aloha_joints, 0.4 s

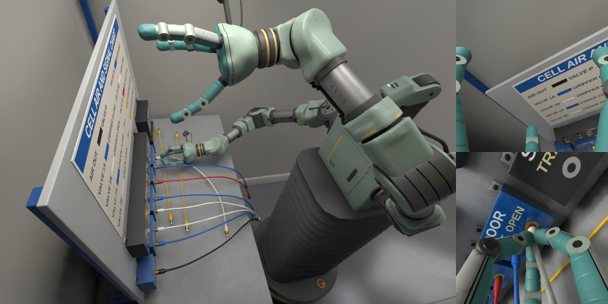R joints 44 44 -57 87 -14 -41 -83, 720 -312 925, 99 0 -13, -13 0 -99, 3, tips 0 -6 146, 9 6 146, -9 7 147. L joints 139 10 -95 66 -139 81 -52, 652 40 1537, 98 0 -17, 0 -100 0, 142, tips 0 82 147, 71 -41 147, -71 -41 147. Torso joints 360. Base. Camera 639 404 1732, -19 -65 -74, -98 20 8
[2.419, 0.181, -1.662, 1.149, -2.418, 1.416, -0.899, 1.00, 0.000, 0.082, 0.147, 0.071, -0.041, 0.147, -0.071, -0.041, 0.147, 0.763, 0.761, -1.003, 1.524, -0.246, -0.711, -1.444, 0.02, 0.000, -0.006, 0.146, 0.009, 0.006, 0.146, -0.009, 0.007, 0.147, 0.360, 0.000, 0.000, 0.000]

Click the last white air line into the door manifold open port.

[2.421, 0.182, -1.662, 1.152, -2.418, 1.418, -0.898, 1.00, 0.000, 0.082, 0.147, 0.071, -0.041, 0.147, -0.071, -0.041, 0.147, 0.755, 0.761, -0.996, 1.527, -0.258, -0.714, -1.438, 0.07, 0.000, -0.015, 0.146, 0.013, 0.007, 0.146, -0.013, 0.008, 0.146, 0.360, 0.000, 0.000, 0.001]
